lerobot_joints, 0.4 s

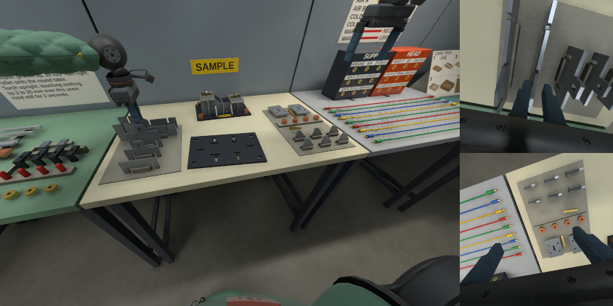R joints 153 68 -131 102 -66 104 -151, 643 -534 290, 0 0 -100, 0 100 0, 110. L joints 121 51 -113 112 -72 85 -30, 704 246 101, 0 0 -100, -100 -7 0, 19. Torso joints 477. Camera 142 -15 389, 73 -12 -67, -16 -99 0
{"right_j1.pos": 152.7, "right_j2.pos": 68.1, "right_j3.pos": -130.7, "right_j4.pos": 101.8, "right_j5.pos": -66.4, "right_j6.pos": 104.3, "right_j7.pos": -151.3, "right_grip.pos": 100, "left_j1.pos": 120.9, "left_j2.pos": 51.3, "left_j3.pos": -112.8, "left_j4.pos": 112.4, "left_j5.pos": -72.3, "left_j6.pos": 84.6, "left_j7.pos": -29.6, "left_grip.pos": 17, "t1.pos": 476.8}

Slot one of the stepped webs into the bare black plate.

{"right_j1.pos": 152.7, "right_j2.pos": 68.1, "right_j3.pos": -130.7, "right_j4.pos": 101.7, "right_j5.pos": -66.4, "right_j6.pos": 104.3, "right_j7.pos": -151.3, "right_grip.pos": 100, "left_j1.pos": 119.0, "left_j2.pos": 51.4, "left_j3.pos": -113.3, "left_j4.pos": 113.1, "left_j5.pos": -74.2, "left_j6.pos": 83.0, "left_j7.pos": -29.1, "left_grip.pos": 17, "t1.pos": 476.8}
